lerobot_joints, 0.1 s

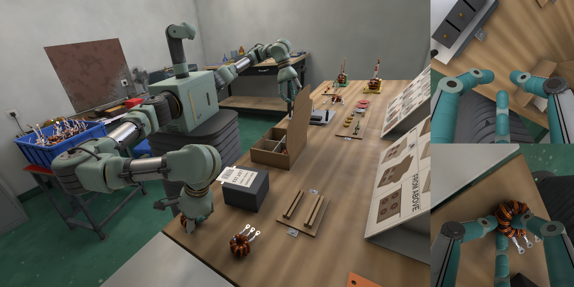R joints 87 78 -88 109 -126 131 54, 323 -438 23, -34 5 -94, -33 93 17, 17, tips 0 -15 146, 16 10 146, -14 7 146. L joints 125 68 -109 124 -106 89 4, 435 288 153, 29 -20 -93, 85 -39 35, 25, tips 0 20 147, 18 -10 146, -18 -10 147. Torso joints 255. Base. Camera 650 -725 472, -52 73 -46, 85 50 -16
{"right_j1.pos": 86.5, "right_j2.pos": 77.8, "right_j3.pos": -88.4, "right_j4.pos": 108.8, "right_j5.pos": -125.7, "right_j6.pos": 130.5, "right_j7.pos": 54.2, "right_grip.pos": 12, "right_thumb_x.pos": 0.0, "right_thumb_y.pos": -15.3, "right_thumb_z.pos": 145.8, "right_index_x.pos": 16.2, "right_index_y.pos": 9.5, "right_index_z.pos": 145.6, "right_middle_x.pos": -13.6, "right_middle_y.pos": 7.1, "right_middle_z.pos": 146.0, "left_j1.pos": 124.6, "left_j2.pos": 68.3, "left_j3.pos": -108.6, "left_j4.pos": 124.4, "left_j5.pos": -105.5, "left_j6.pos": 88.8, "left_j7.pos": 4.2, "left_grip.pos": 18, "left_thumb_x.pos": 0.0, "left_thumb_y.pos": 20.0, "left_thumb_z.pos": 146.5, "left_index_x.pos": 18.3, "left_index_y.pos": -10.2, "left_index_z.pos": 146.3, "left_middle_x.pos": -18.3, "left_middle_y.pos": -10.2, "left_middle_z.pos": 146.5, "t1.pos": 255.1, "forward.pos": 0.0, "left.pos": 0.0, "turn_left.pos": 0.0}

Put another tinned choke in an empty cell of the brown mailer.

{"right_j1.pos": 88.8, "right_j2.pos": 77.9, "right_j3.pos": -88.4, "right_j4.pos": 109.1, "right_j5.pos": -126.6, "right_j6.pos": 133.7, "right_j7.pos": 51.9, "right_grip.pos": 1, "right_thumb_x.pos": 0.0, "right_thumb_y.pos": -1.8, "right_thumb_z.pos": 138.8, "right_index_x.pos": -3.7, "right_index_y.pos": -1.7, "right_index_z.pos": 134.3, "right_middle_x.pos": 5.3, "right_middle_y.pos": -2.3, "right_middle_z.pos": 134.8, "left_j1.pos": 124.6, "left_j2.pos": 68.4, "left_j3.pos": -108.6, "left_j4.pos": 124.4, "left_j5.pos": -105.5, "left_j6.pos": 88.8, "left_j7.pos": 4.2, "left_grip.pos": 18, "left_thumb_x.pos": 0.0, "left_thumb_y.pos": 20.2, "left_thumb_z.pos": 146.5, "left_index_x.pos": 18.1, "left_index_y.pos": -10.2, "left_index_z.pos": 146.4, "left_middle_x.pos": -18.2, "left_middle_y.pos": -10.0, "left_middle_z.pos": 146.6, "t1.pos": 255.2, "forward.pos": 0.0, "left.pos": 0.0, "turn_left.pos": 0.0}
